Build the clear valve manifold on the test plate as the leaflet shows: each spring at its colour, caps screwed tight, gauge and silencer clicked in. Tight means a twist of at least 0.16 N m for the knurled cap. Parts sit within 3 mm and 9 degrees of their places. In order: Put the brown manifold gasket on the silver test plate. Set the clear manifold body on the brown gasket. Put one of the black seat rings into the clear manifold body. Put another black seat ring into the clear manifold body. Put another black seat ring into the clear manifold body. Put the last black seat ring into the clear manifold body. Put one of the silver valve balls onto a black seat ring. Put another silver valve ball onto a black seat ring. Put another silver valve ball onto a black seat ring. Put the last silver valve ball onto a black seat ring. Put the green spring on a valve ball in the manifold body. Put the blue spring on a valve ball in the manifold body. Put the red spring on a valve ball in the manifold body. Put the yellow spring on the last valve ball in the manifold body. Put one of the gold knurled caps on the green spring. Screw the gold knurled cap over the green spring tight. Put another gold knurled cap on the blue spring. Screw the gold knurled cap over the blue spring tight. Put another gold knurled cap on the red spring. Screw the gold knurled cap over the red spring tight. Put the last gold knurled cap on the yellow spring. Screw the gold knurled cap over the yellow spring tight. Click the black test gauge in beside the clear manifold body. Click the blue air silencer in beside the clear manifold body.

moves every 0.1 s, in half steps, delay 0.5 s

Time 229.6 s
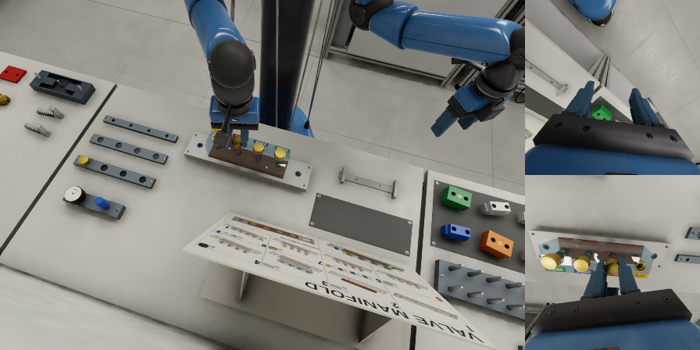C564 R491650343500600500400500501024e468605418 L616645354500600500595500531064e566610411

R500500500500608500500
R501500502500608500500
R501500502500608500500
R501500502500608500500
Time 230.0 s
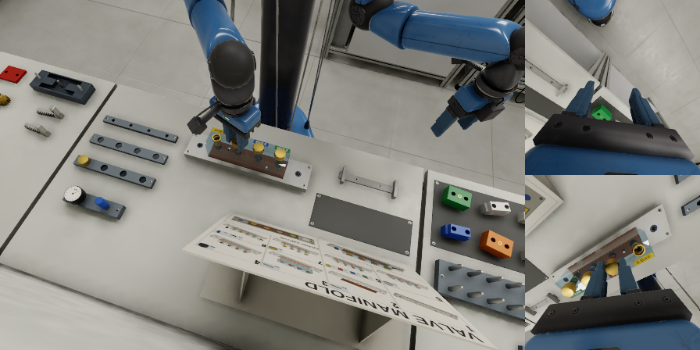C564 R491650343500600500428500569024e468605418 L616645354500600500595500531064e566610411

R500500500500608500500
R500500500500608500500
R501500502500608500500
R501500502500608500500
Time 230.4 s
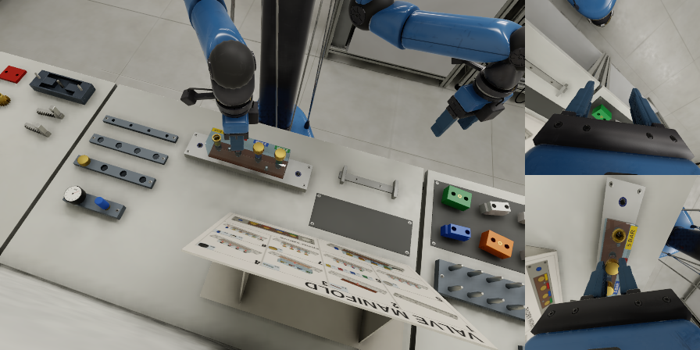C564 R491650343500600500502500600024e468605418 L616645354500600500595500531064e566610411

R501500502500608500500
R501500502500608500500
R501500502500608500500
R501500502500608500500
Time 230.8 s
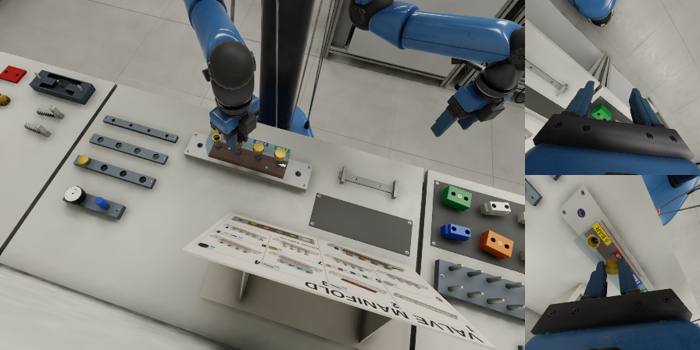C564 R491650343500600501575500566024e468605418 L616645354500600500595500531064e566610411

R501500502500608500500
R501500502500608500500
R501500502500608500500
R501500502500608500500
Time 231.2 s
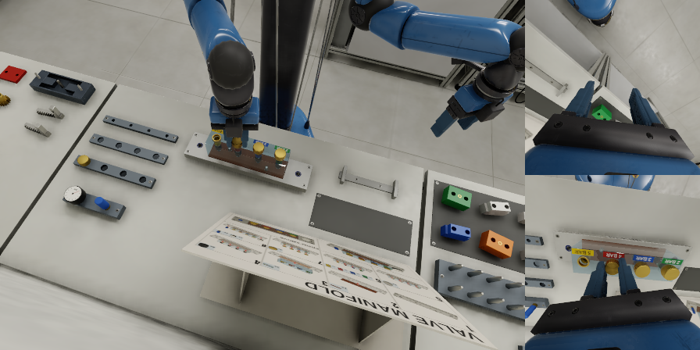C564 R491650343500600500600500490024e468605418 L616645353500600500595500531064e566610411

R501500502500608500500
R500500500500610500500
R500500500500610500500
R498500501500610500500
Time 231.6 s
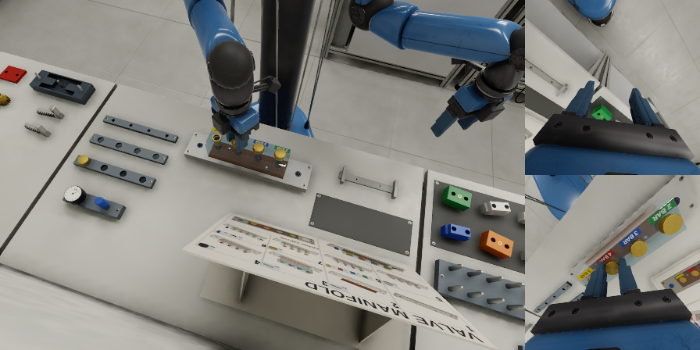C564 R491650343500600500561500420024e468605418 L616645353500600500595500531064e566610411

R499500502500612500500
R499500502500604500510
R500500500500564500509
R502500499500522500500
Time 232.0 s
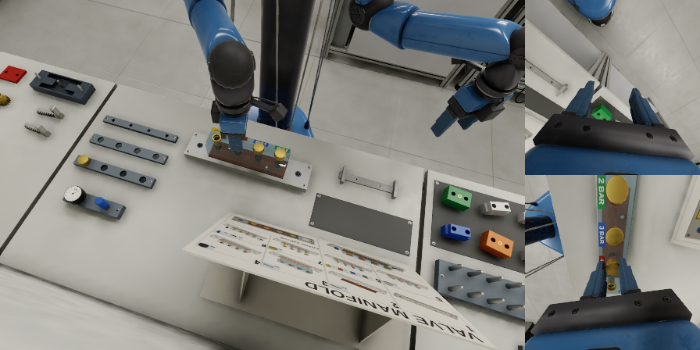C564 R492650343500600500483500401025e468605418 L616645354500600500595500531064e566610411

hold
hold
hold
hold
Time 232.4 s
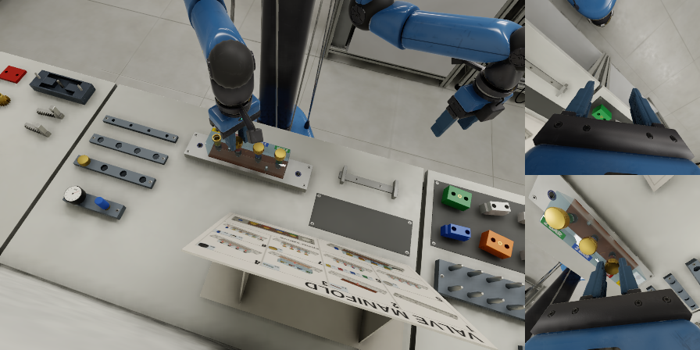C564 R491650343500600500417500444026e468605419 L616645354500600500595500531064e566610411

hold
hold
R498482501
R494466500
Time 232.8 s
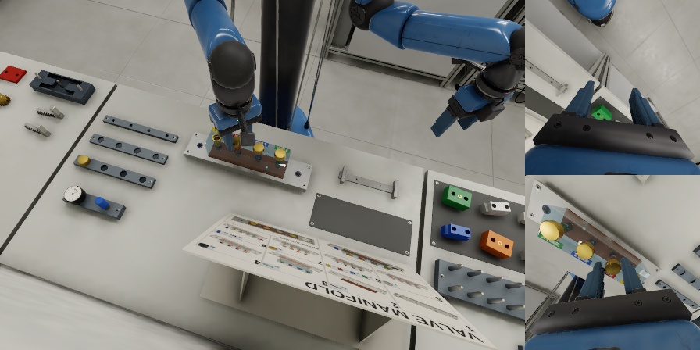C564 R492650343500600500412500452034e468605418 L616645354500600500595500531064e566610411

R477468499500492500500
R456478499500484500500
R430494496500474500500
R409508496500466500506
R399516497500464500500
R398516495501464502500
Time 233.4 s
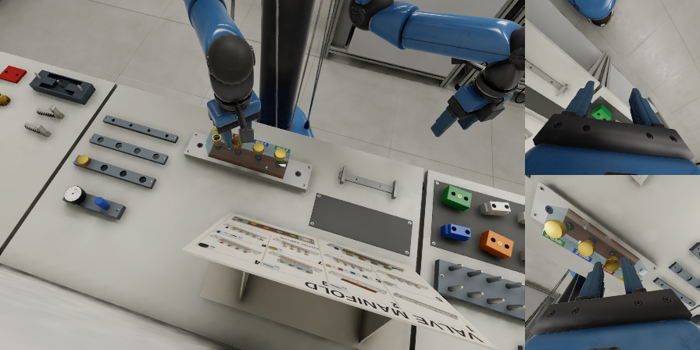C564 R491647343500600500412500452034e468605418 L616645354500600500595500531064e566610411

R398516493501462502500
R398518493500462500500
R398518495500462500500
R398516495499462502500
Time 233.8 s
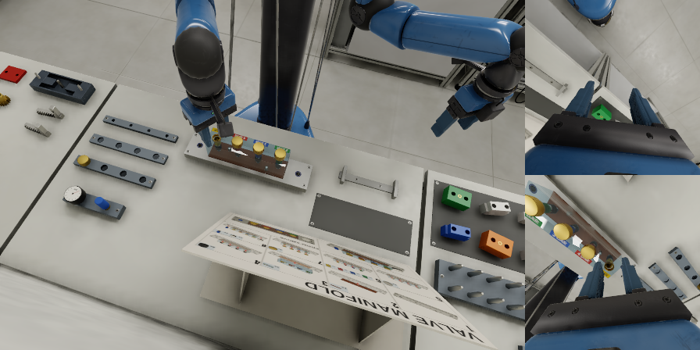C564 R477645342500600500423500437034e464606419 L616645354500600500595500531064e566610411

R396516494499462502500
R396516494501464502500
R398516495501464502500
R398516495500462500500
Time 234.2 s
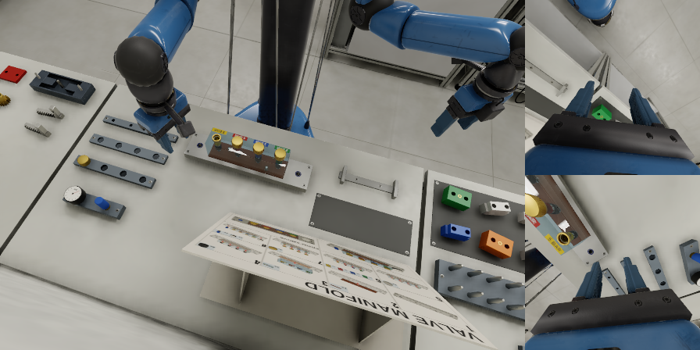C564 R454649341501600500444501417040e458606419 L616645354500600500595500531064e566610411

R400516494500462500500
R405516495499464502500
R417514496499470502500
R432512495501476502500
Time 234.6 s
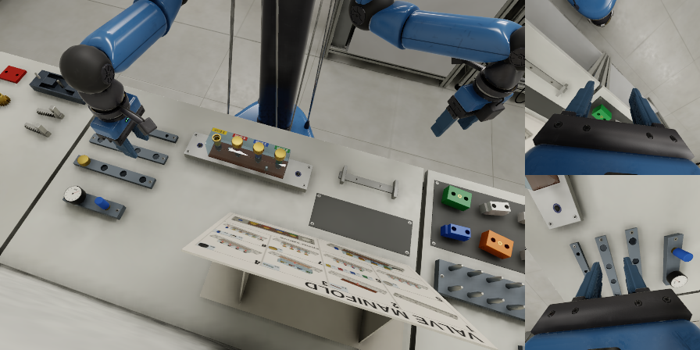C564 R431653340501600500469500405040e451605416 L616645354500600500595500531064e566610411

R451510496500482500500
R468512497498486501500
R483512499
R494512502
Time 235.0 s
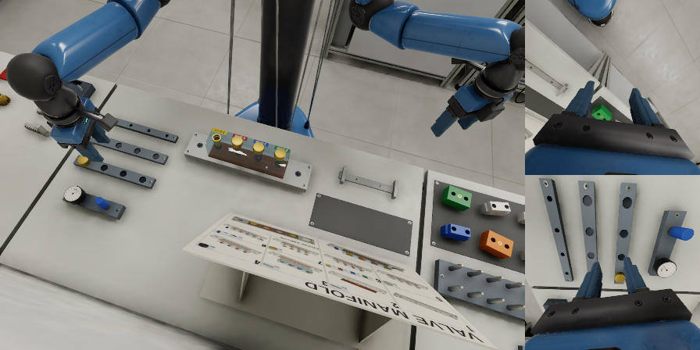C564 R409657339501600500497500400040e443601411 L616645354500600500595500531064e566610411

hold
hold
R502500499
hold
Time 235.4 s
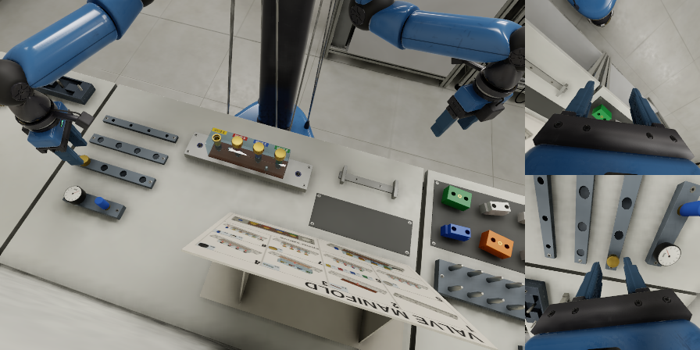C564 R397659338501600500512500401040e437598407 L616645354500600500595500531064e566610411

hold
hold
R500510500
R500520500
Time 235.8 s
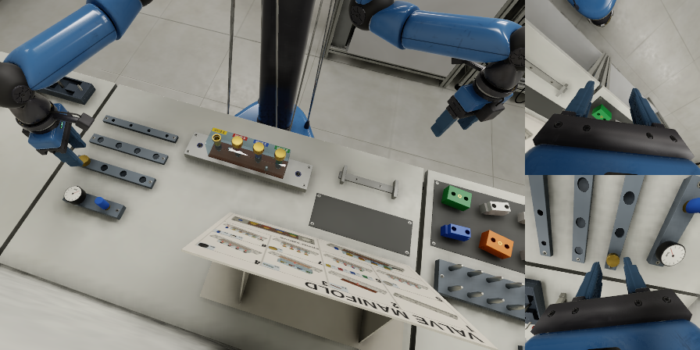C564 R396661338500600499513499401040e437598407 L616645354500600500595500531064e566610411

R502524499
R499522498
R499516498
R500510500
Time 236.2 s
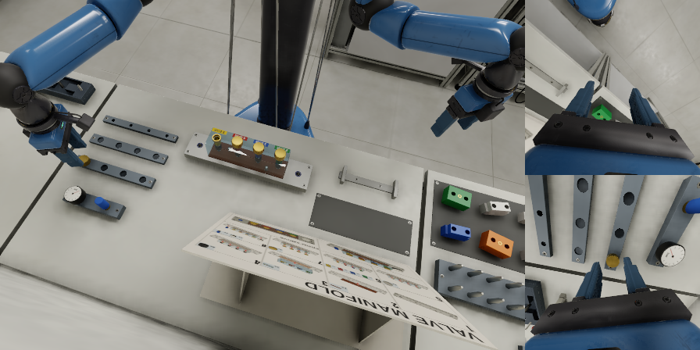C564 R397661338500600499513499401040e437598407 L616645354500600500595500531064e566610411

hold
hold
R500500500500500500460
hold
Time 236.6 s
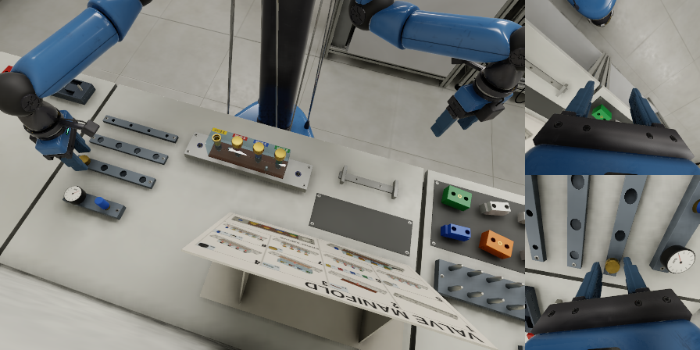C564 R397667338500600500513500401040e436598407 L616645354500600500595500531064e566610411

hold
hold
hold
hold
hold
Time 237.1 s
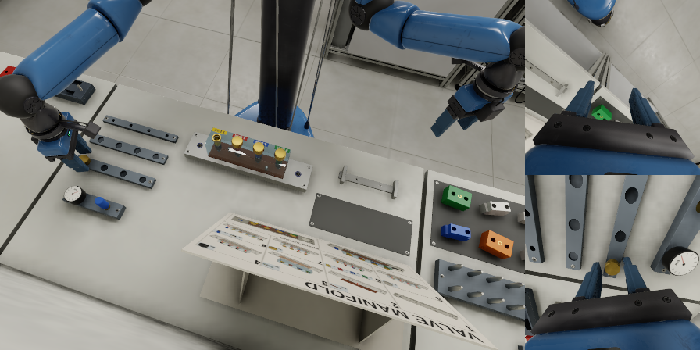C564 R397668338500600500513500401040e436598406 L616645354500600500595500531064e566610411

hold
R502488501
R507476502500496500500
R521474502502490499500
R541476504502482499500
R563476508500474500500
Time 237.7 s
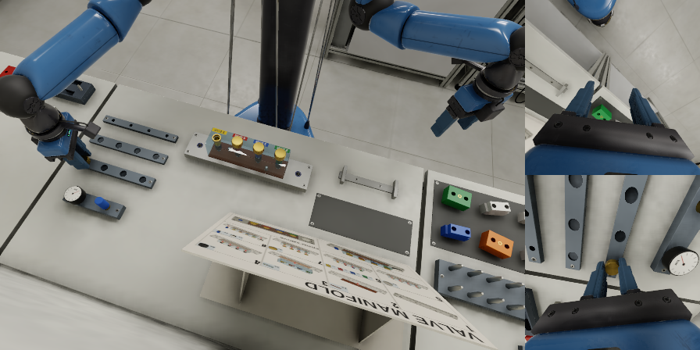C564 R397668338500600500513500401025e436598406 L616645354500600500595500531064e566610411

R578478510500468500500
R584478510500466500500
R584478510500464500500
R584480510502464499500
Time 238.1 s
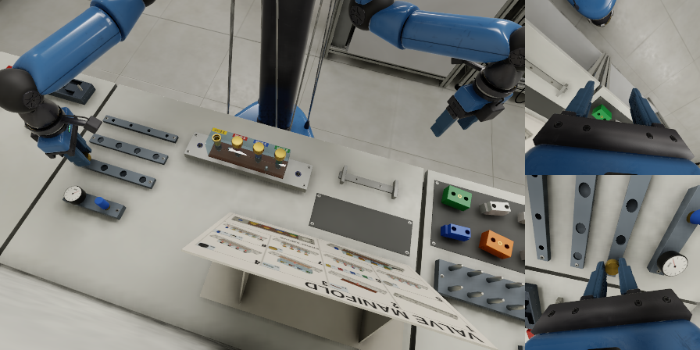C564 R400663338500600500518500402025e438599407 L616645354500600500595500531064e566610411

R584480510502464499500
R584478508499464498500
R584478508499464498500
R584478510502464499500
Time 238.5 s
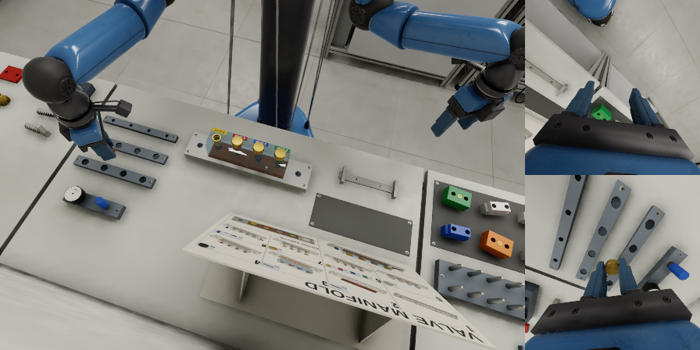C564 R417658340500600500541500409025e446603413 L616645354500600500595500531064e566610411

R586478510500464500500
R586480510499466498500
R584478510501466498500
R582478509502464499500
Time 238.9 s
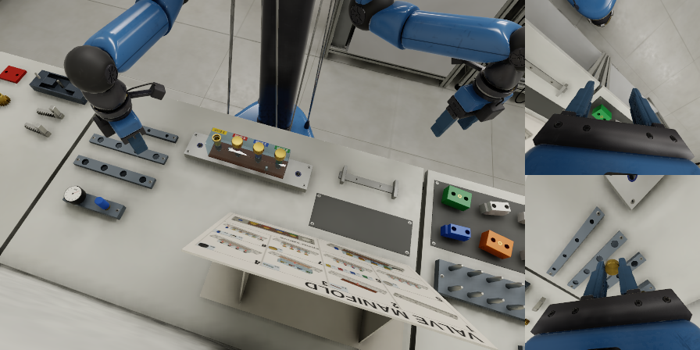C564 R436654342500600500565500424025e453606419 L616645353500600500595500531064e566610411

R582480509500464500500
R578482508499468498500
R567486509499472498500
R552498505500478500500
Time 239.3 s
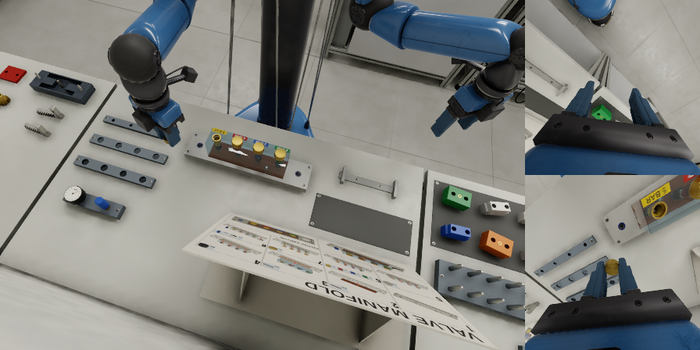C564 R455649344500600500583500444025e458607422 L616645354500600500595500531064e566610411

R537508504500486500500
R520512503499492498500
R504512501
hold
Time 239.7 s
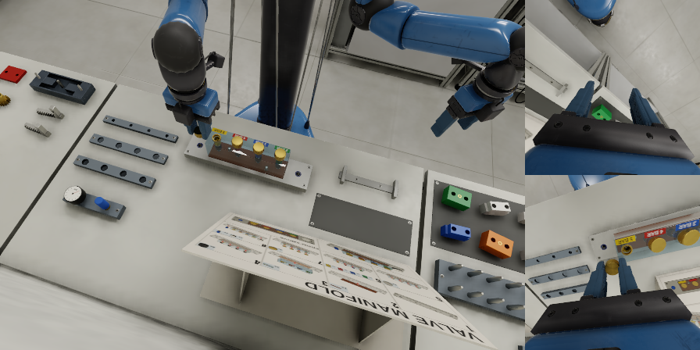C564 R472645346500600500595500467025e462607423 L616645354500600500595500531064e566610411

hold
R501500502
hold
hold
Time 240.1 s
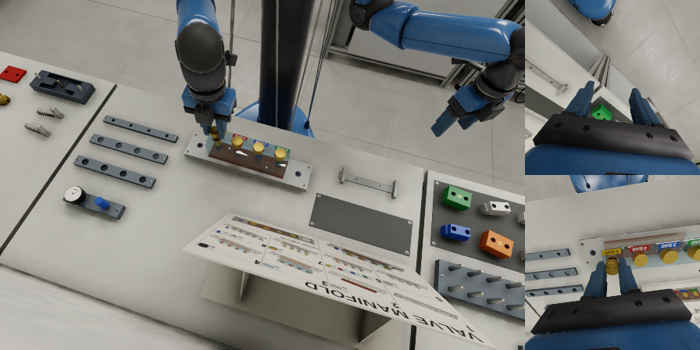C564 R479646347500600500597500477025e464607423 L616645354500600500595500531064e566610411

hold
R500504500
R499510498
R500512500
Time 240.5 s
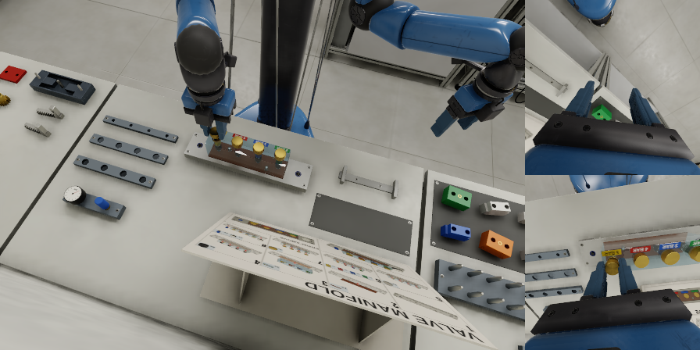C564 R479647347500600500597500477025e464607423 L616645354500600500595500531064e566610411

R500510500
hold
hold
R500502500502540501500
R500502500502580499500
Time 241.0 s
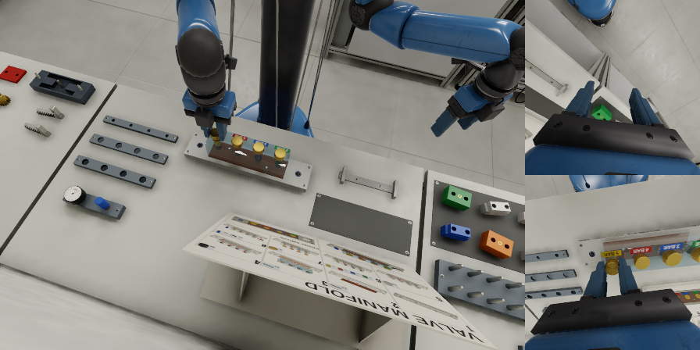C564 R479649347500600500597500477025e464607424 L616645354500600500595500531064e566610411

R500502500500594500500
R500502500500596500500
R500502500500596500500
R500502500500594500500
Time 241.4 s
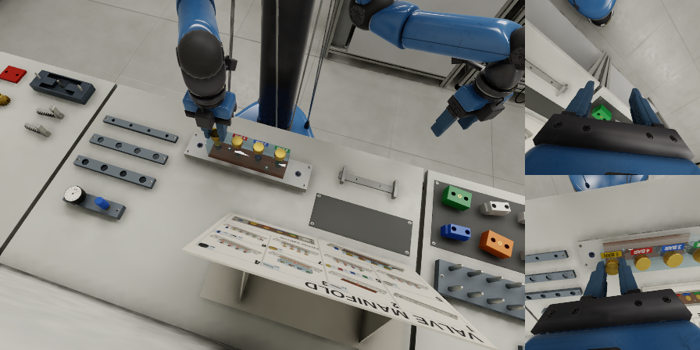C564 R479649347500600500596500473025e464607424 L616645354500600500595500531064e566610411

R500502500500594500500
R500502500500596500500
R500502500500596500500
R500502500500594500500
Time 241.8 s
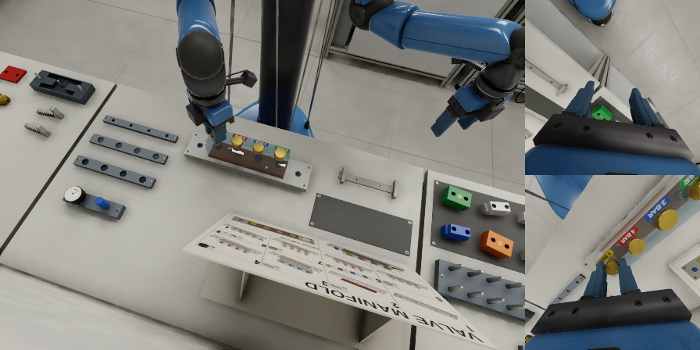C564 R479649347500600500556500417025e464607423 L616645354500600500595500531064e566610411

R500502500500594500500
R500502500500596500500
R500502500500596500500
R500502500500588500500
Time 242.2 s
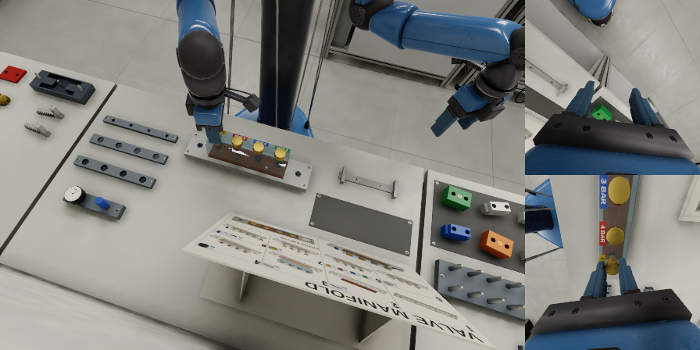C564 R479649347500600500487500401025e464607424 L616645354500600500595500531064e566610411

R500502500500554500500
R500502500500520500500
hold
hold
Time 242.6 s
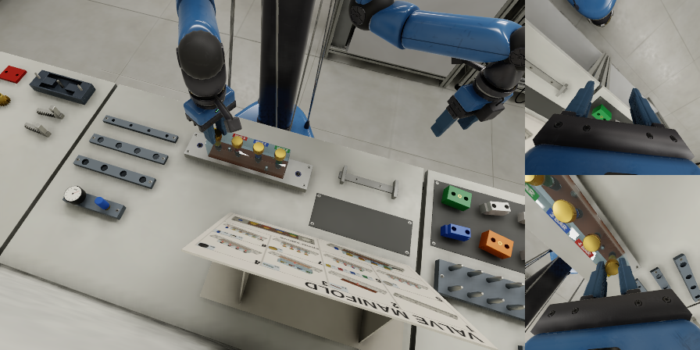C564 R479649347500600500425500434025e464607424 L616645354500600500595500531064e566610411

R500502500500500500510
hold
hold
hold
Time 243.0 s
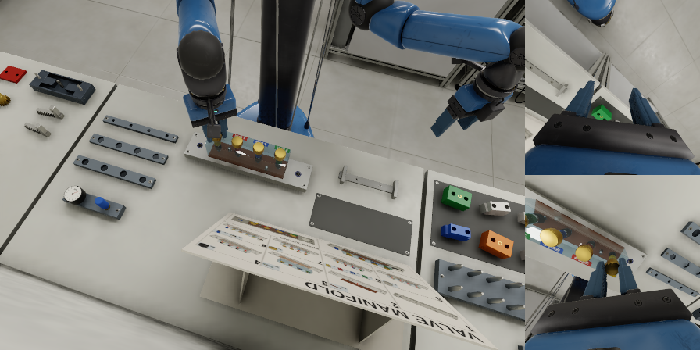C564 R479649347500600500407500463025e464607424 L616645354500600500595500531064e566610411

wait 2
R500500500500492500500
R500498500500454500500
R500498500500412500500
R500500500500394500500
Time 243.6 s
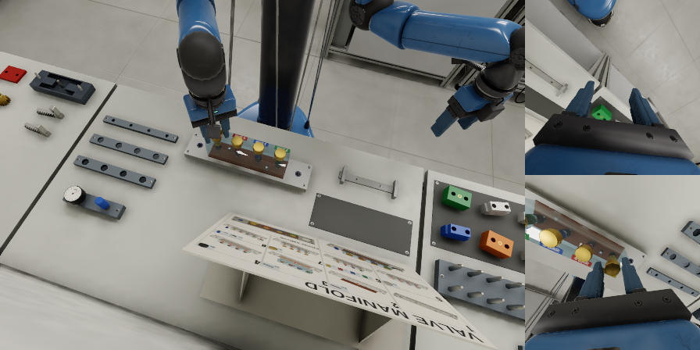C564 R479650347500600500407500463035e464607424 L616645354500600500595500531064e566610411

R500500500500392500500
R500500500500390500500
R500498500500390500500
R500498500500392500500
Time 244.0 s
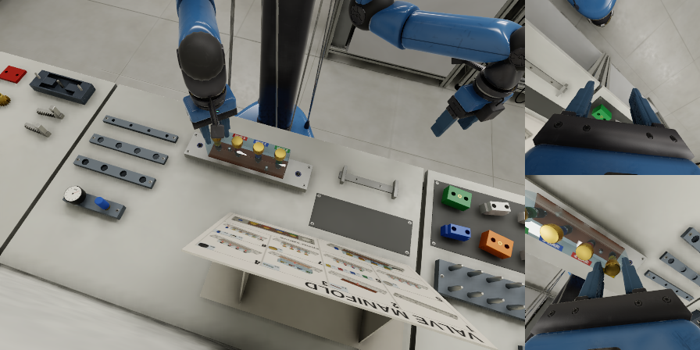C564 R479650347500600500414500449035e464607424 L616645354500600500595500531064e566610411

R500500500500392500500
R500500500500390500500
R501500502500390500500
R500498500500392500500
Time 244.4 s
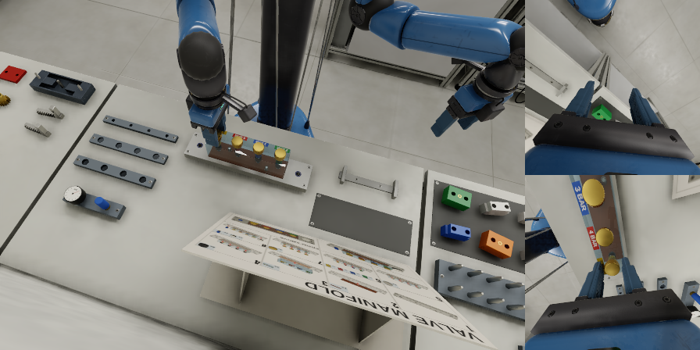C564 R479650347500600500479500402035e464607424 L616645354500600500595500531064e566610411

R500500500500392500500
R498500501501390502500
R498500501501390502500
R500498500500392500500
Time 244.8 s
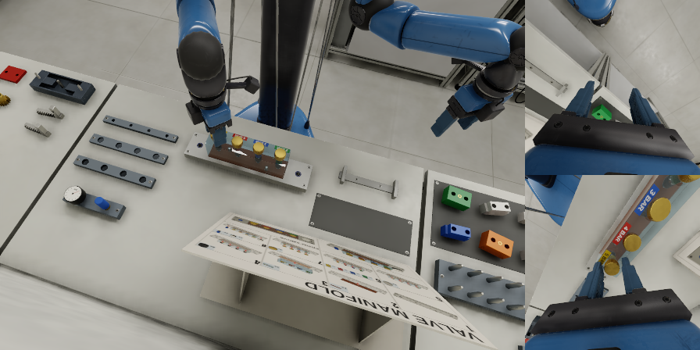C564 R479650347500600500558500419035e464607424 L616645354500600500595500531064e566610411

R500498500500392500500
R500500500500390500500
R501500502500390500500
R500500500500392500500
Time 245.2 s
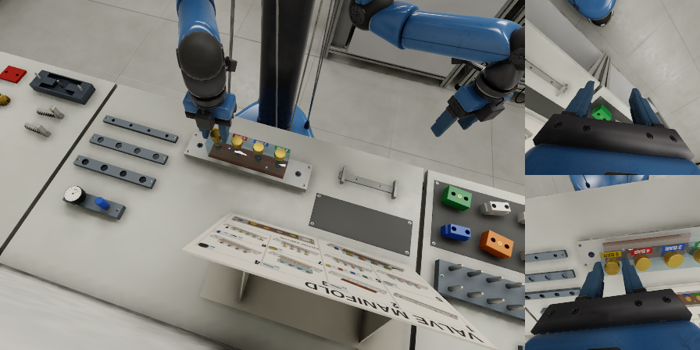C564 R479650347500600500599500488035e464607424 L616645354500600500595500531064e566610411

R500500500501392502500
R500498500500390500500
R500498500500390500500
R500500500500392500500
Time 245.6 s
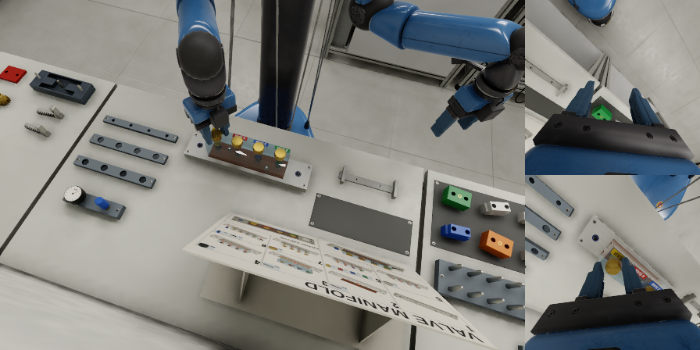C564 R479650347500600500576500565035e464607424 L616645354500600500595500531064e566610411

R500500500500392500500
R500498500500390500500
R500498500498392501500
R501500502498392501500
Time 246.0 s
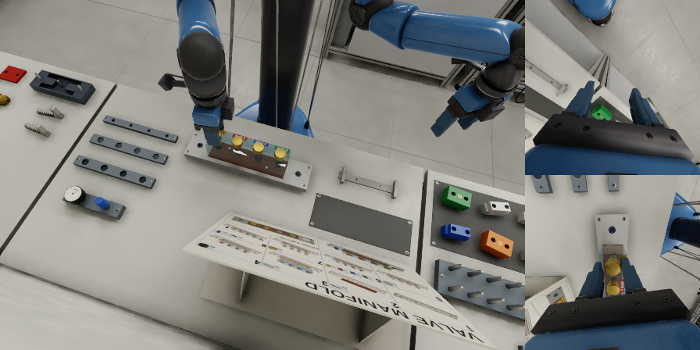C564 R479649347500600500502500600035e464607423 L616645354500600500595500531064e566610411

R501500502500398500500
R500500500500436500500
hold
R500500500500498500500
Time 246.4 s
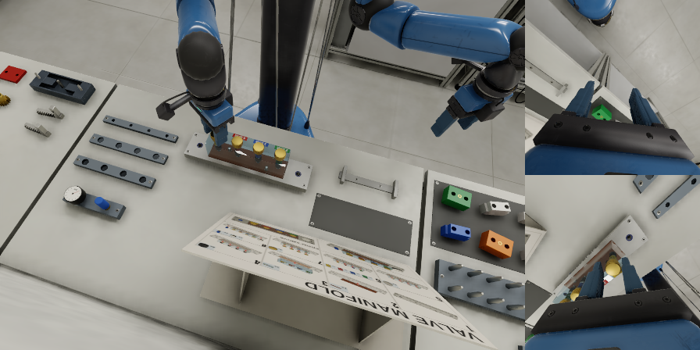C564 R479649347500600500428500569035e464607423 L616645354500600500595500531064e566610411

R500500500500500500466
hold
hold
hold
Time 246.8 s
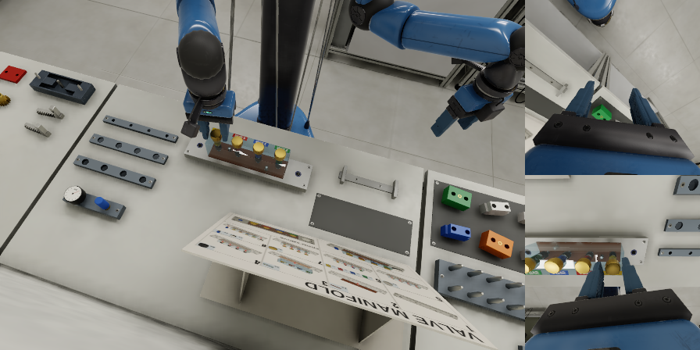C564 R479649347500600500400500508035e464607424 L616645354500600500595500531064e566610411

hold
hold
hold
hold
R500498500500546500500
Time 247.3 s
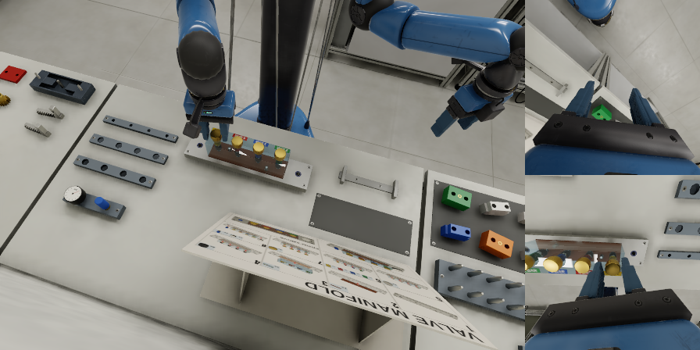C564 R479649347500600500400500507027e464607424 L616645354500600500595500531064e566610411

R500498500500592500500
R500498500500608500500
R500498500500610500500
R500498500500610500500
R500498500500608500500
R502498499500608500500
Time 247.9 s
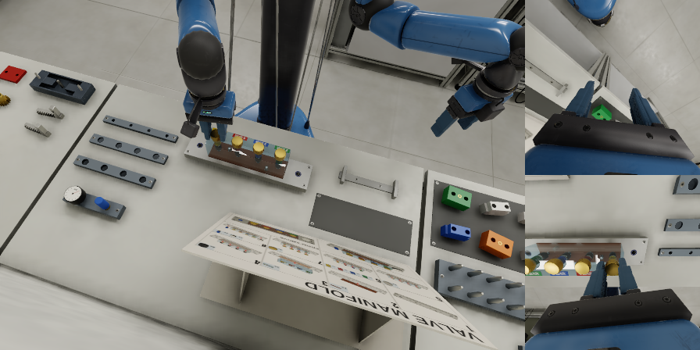C564 R479649347500600500402500521025e464607424 L616645354500600500595500531064e566610411

R502498499499610498500
R500498500499610498500
R500498500500610500500
R500498500500610500500
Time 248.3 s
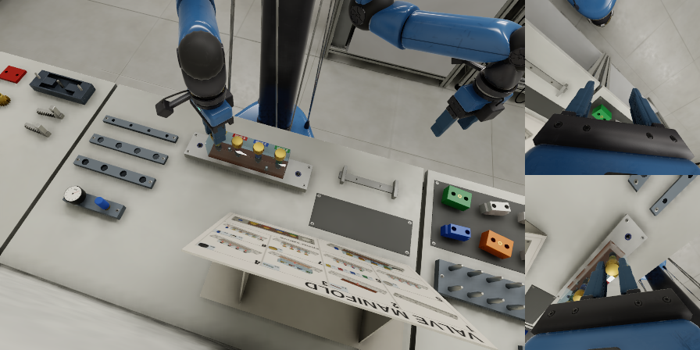C564 R479650347500600500449500586025e464607424 L616645354500600500595500531064e566610411

R500498500500608500500
R500498500500608500500
R500498500500610500500
R500498500500610500500
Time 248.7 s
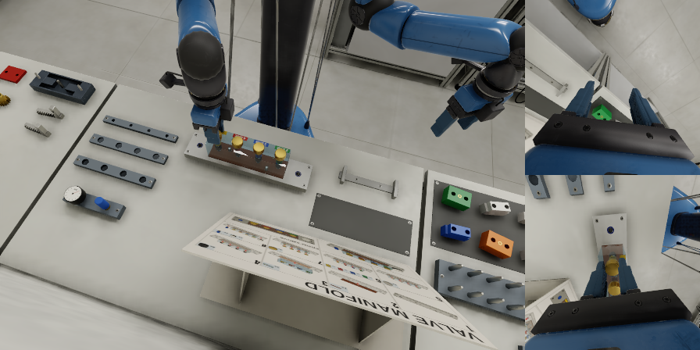C564 R479650347500600500529500596025e464607424 L616645354500600500595500531064e566610411

R500498500500608500500
R499498498500610500500
R499498498500610500500
R500498500500608500500
